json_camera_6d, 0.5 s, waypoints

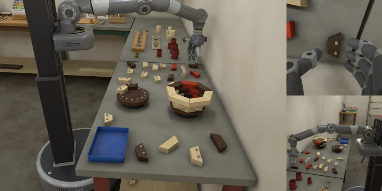R 358 -251 1569, 2 87 50, -9 -49 87, 52, tips 0 -39 176, 30 37 178, 0 36 178, -30 36 178. Base. Camera 610, 3 -87 -49
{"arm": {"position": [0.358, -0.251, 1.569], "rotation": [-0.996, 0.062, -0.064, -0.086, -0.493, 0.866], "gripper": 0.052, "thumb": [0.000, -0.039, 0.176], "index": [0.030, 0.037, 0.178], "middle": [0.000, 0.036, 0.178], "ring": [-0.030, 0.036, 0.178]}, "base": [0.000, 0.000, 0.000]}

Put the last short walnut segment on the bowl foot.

{"arm": {"position": [0.356, -0.220, 1.587], "rotation": [-0.996, 0.063, -0.063, -0.086, -0.494, 0.865], "gripper": 0.035, "thumb": [0.000, -0.030, 0.176], "index": [0.030, 0.027, 0.178], "middle": [0.000, 0.027, 0.178], "ring": [-0.030, 0.025, 0.178]}, "base": [0.000, 0.000, 0.000]}
